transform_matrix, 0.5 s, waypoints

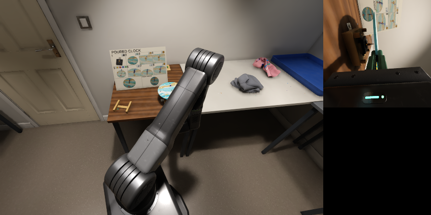R 474 -381 92, 95 -31 -3, 3 -1 100, 5. Base. Camera -96 -35 714, 62 -28 -73, -41 -91 0
matrix: 0.314 0.026 0.949 0.474 0.950 -0.008 -0.314 -0.381 0.000 1.000 -0.027 0.092; gripper: 0.005
base: 0.000 0.000 0.000

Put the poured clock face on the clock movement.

matrix: 0.310 0.022 0.950 0.475 0.951 -0.007 -0.310 -0.381 -0.001 1.000 -0.023 0.066; gripper: 0.000
